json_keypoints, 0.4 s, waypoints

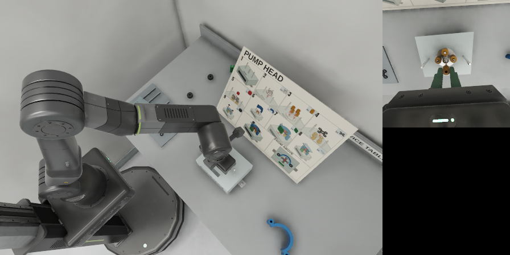R 466 -311 116, 0 0 -100, 1 -100 0, 17. Camera 347 -483 941, 16 37 -91, 72 -68 -15
{"arm": {"points": [466.6, -311.1, 235.6, 466.2, -292.3, 115.7, 466.5, -328.9, 115.6]}}

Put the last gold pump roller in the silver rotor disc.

{"arm": {"points": [466.4, -310.9, 209.9, 466.1, -300.5, 90.0, 466.3, -320.5, 89.9]}}
